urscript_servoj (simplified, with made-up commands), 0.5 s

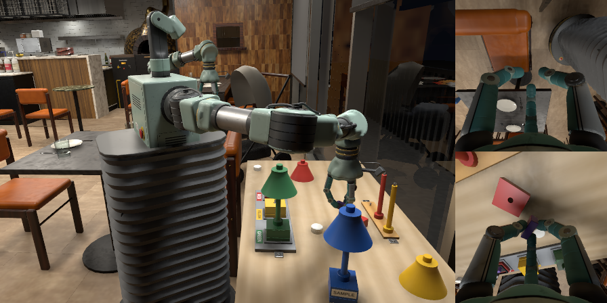R joints 97 77 -106 104 -120 96 -13, 414 -472 94, 1 -1 -100, -98 -19 -1, 18, tips 0 -16 148, 15 9 147, -14 9 147. L joints 127 73 -104 120 -117 130 -91, 354 378 289, 0 0 -100, -2 -100 0, 29, tips 0 23 146, 20 -11 146, -19 -11 146. Torso joints 330. Base. Camera -249 -1108 559, 40 86 -32, 90 -43 -3
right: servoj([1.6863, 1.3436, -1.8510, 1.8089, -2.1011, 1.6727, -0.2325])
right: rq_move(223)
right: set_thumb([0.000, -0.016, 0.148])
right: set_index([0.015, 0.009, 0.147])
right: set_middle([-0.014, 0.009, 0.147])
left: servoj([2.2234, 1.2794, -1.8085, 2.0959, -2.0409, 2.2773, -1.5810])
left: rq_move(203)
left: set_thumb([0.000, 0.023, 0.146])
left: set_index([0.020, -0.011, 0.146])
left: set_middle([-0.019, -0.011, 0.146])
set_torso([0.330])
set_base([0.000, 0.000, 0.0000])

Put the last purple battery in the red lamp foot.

right: servoj([1.7673, 1.2435, -1.9014, 2.1706, -2.1267, 1.6992, -0.7625])
right: rq_move(249)
right: set_thumb([0.000, -0.006, 0.143])
right: set_index([0.012, 0.003, 0.145])
right: set_middle([-0.012, 0.003, 0.145])
left: servoj([2.2158, 1.2808, -1.8007, 2.0968, -2.0440, 2.2791, -1.5816])
set_base([0.000, 0.000, 0.0006])
